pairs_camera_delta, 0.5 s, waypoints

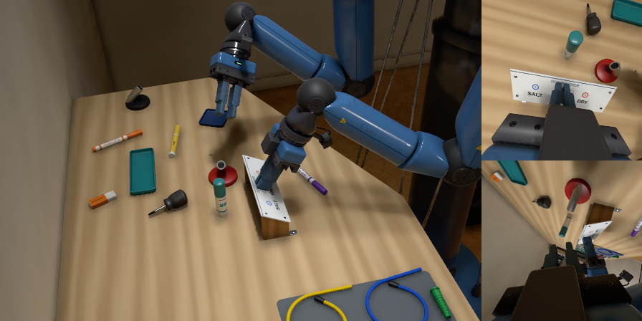R -33 -108 1259, -15 97 -20, 88 22 43, 18. L 49 47 1206, -43 75 50, -19 -62 76, 4. Base. Camera 1681, -7 -77 -63

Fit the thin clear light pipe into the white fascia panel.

R: position x=+0 y=+0 z=+0 | L: position x=-1 y=+2 z=+0 rotation rx=+0.0 ry=+0.2 rz=-0.2 grip=+16 | base forward=+0 left=+0 turn_left=+0.0
